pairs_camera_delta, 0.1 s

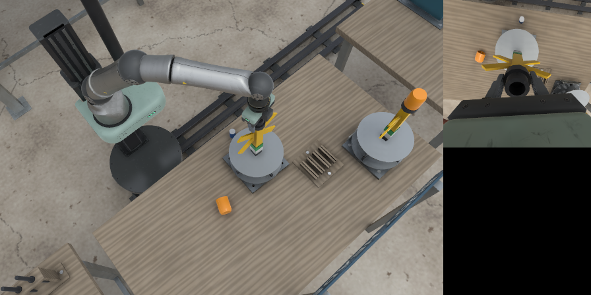R 120 -84 1230, 7 39 92, 62 -74 26, 53. Base. Camera 2178, -7 -39 -92

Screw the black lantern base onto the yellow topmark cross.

position x=+0 y=-1 z=+1 rotation rx=+1.2 ry=+10.1 rz=+23.9 grip=-10
